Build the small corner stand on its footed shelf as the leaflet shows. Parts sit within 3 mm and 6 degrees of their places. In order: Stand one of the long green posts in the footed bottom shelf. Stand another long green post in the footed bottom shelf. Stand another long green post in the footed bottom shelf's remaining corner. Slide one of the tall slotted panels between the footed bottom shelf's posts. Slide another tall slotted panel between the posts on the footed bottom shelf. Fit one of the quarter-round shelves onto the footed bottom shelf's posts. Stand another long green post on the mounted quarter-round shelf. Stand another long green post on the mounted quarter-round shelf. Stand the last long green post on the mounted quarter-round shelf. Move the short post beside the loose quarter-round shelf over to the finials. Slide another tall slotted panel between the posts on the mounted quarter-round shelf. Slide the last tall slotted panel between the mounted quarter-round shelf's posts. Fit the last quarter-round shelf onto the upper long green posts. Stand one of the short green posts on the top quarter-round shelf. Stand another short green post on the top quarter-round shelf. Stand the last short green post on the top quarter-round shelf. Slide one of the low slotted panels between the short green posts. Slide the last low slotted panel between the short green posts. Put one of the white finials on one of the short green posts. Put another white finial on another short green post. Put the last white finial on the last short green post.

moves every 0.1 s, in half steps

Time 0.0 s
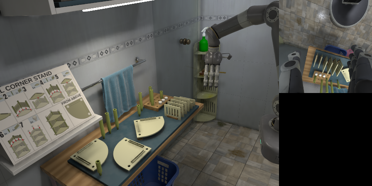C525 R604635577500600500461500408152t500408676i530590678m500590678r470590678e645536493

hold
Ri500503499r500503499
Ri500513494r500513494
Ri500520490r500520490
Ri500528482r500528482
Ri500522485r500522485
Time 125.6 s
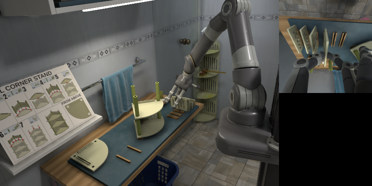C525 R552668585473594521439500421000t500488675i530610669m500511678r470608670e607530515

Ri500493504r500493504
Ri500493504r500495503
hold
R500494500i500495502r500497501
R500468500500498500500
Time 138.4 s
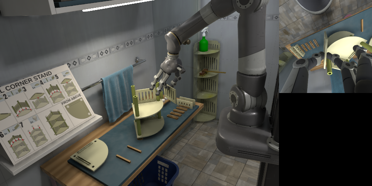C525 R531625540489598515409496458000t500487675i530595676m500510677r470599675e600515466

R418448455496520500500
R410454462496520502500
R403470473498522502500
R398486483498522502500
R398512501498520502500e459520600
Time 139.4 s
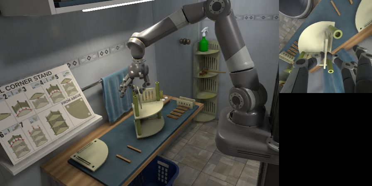C525 R488628539492598515401494487000t500487675i530595676m500510677r470599675e582525497

R500502504
hold
R502500502500500502500
hold
hold
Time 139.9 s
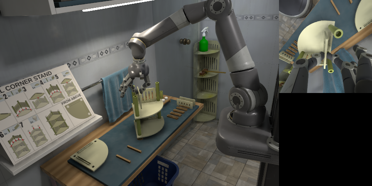C525 R489628539491598516401493487000t500487675i530595676m500510677r470599675e582525497

hold
hold
R500500500
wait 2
R488500499
R478500498
R474500496
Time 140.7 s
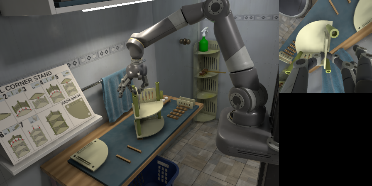C525 R486628539491598516401493487000t500487675i530595676m500510677r470599675e581526498

R476500496
R484504497
R490508499
R496514500
R500520500
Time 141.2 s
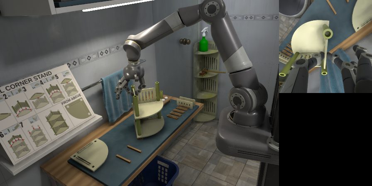C525 R482631538491598516401493487000t500487675i530595676m500510677r470599675e577527500

R500522500
R500520500
R500516498
R500512498
R500506500
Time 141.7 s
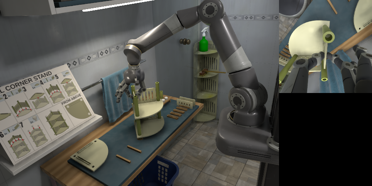C525 R482635538491598516401493487000t500487675i530595676m500510677r470599675e576529502

hold
R502502500
hold
R500500500
hold
Rt500513495m500479490
Rt500504498m500493497
Rt500499500m500501500
Rt500498500m500502500
Rt500497500m500503500
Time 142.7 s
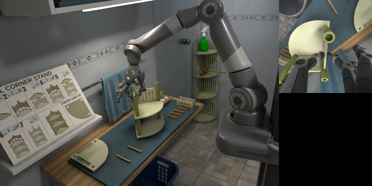C525 R482635538491598516401493487005t500485675i530595676m500513678r470599675e576529502

Rt500496500m500503500
Rt500494500i500514493m500506500r500512492
Rt500496500i500520489m500504500r500519488
Ri500522486m500503500r500519487
Ri500516489r500514489
Ri500511491
